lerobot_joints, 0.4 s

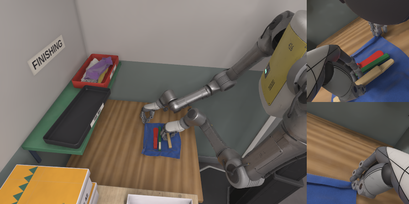R joints 19 15 -45 70 2 -31 52, 631 -76 30, 7 27 -96, 99 13 11, 0, tips 18 49 132, 27 59 136, 6 54 133, -12 52 131. L joints 6 3 -59 82 -34 -74 88, 460 -8 43, 7 -3 -100, -94 -33 -6, 14, tips 16 -36 134, 24 -66 135, 7 -65 135, -11 -63 132. Torso joints 938. Base. Camera 363 647 885, 22 -71 -66, -94 -33 4
{"right_j1.pos": 19.0, "right_j2.pos": 15.1, "right_j3.pos": -45.1, "right_j4.pos": 69.7, "right_j5.pos": 2.4, "right_j6.pos": -31.1, "right_j7.pos": 52.2, "right_grip.pos": 0, "right_thumb_x.pos": 18.5, "right_thumb_y.pos": 49.0, "right_thumb_z.pos": 132.1, "right_index_x.pos": 26.6, "right_index_y.pos": 59.1, "right_index_z.pos": 136.0, "right_middle_x.pos": 6.0, "right_middle_y.pos": 54.5, "right_middle_z.pos": 133.1, "right_ring_x.pos": -11.5, "right_ring_y.pos": 52.0, "right_ring_z.pos": 131.5, "left_j1.pos": 5.6, "left_j2.pos": 3.5, "left_j3.pos": -58.9, "left_j4.pos": 82.2, "left_j5.pos": -34.2, "left_j6.pos": -74.2, "left_j7.pos": 88.2, "left_grip.pos": 13, "left_thumb_x.pos": 16.2, "left_thumb_y.pos": -36.0, "left_thumb_z.pos": 133.8, "left_index_x.pos": 24.5, "left_index_y.pos": -66.5, "left_index_z.pos": 135.0, "left_middle_x.pos": 6.5, "left_middle_y.pos": -65.4, "left_middle_z.pos": 134.9, "left_ring_x.pos": -11.2, "left_ring_y.pos": -63.4, "left_ring_z.pos": 132.0, "t1.pos": 938.2, "forward.pos": 0.0, "left.pos": 0.0, "turn_left.pos": 0.0}

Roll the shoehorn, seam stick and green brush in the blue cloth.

{"right_j1.pos": 19.0, "right_j2.pos": 15.0, "right_j3.pos": -45.1, "right_j4.pos": 69.7, "right_j5.pos": 2.4, "right_j6.pos": -31.1, "right_j7.pos": 52.2, "right_grip.pos": 0, "right_thumb_x.pos": 19.0, "right_thumb_y.pos": 63.4, "right_thumb_z.pos": 125.8, "right_index_x.pos": 22.8, "right_index_y.pos": 45.4, "right_index_z.pos": 130.6, "right_middle_x.pos": 6.0, "right_middle_y.pos": 52.5, "right_middle_z.pos": 132.1, "right_ring_x.pos": -11.5, "right_ring_y.pos": 52.0, "right_ring_z.pos": 131.5, "left_j1.pos": 7.2, "left_j2.pos": 4.2, "left_j3.pos": -58.1, "left_j4.pos": 82.1, "left_j5.pos": -32.2, "left_j6.pos": -73.1, "left_j7.pos": 86.4, "left_grip.pos": 0, "left_thumb_x.pos": 17.2, "left_thumb_y.pos": -49.0, "left_thumb_z.pos": 129.8, "left_index_x.pos": 23.8, "left_index_y.pos": -59.8, "left_index_z.pos": 133.5, "left_middle_x.pos": 6.5, "left_middle_y.pos": -62.8, "left_middle_z.pos": 133.9, "left_ring_x.pos": -11.1, "left_ring_y.pos": -60.4, "left_ring_z.pos": 131.0, "t1.pos": 938.3, "forward.pos": 0.1, "left.pos": 0.0, "turn_left.pos": 0.0}
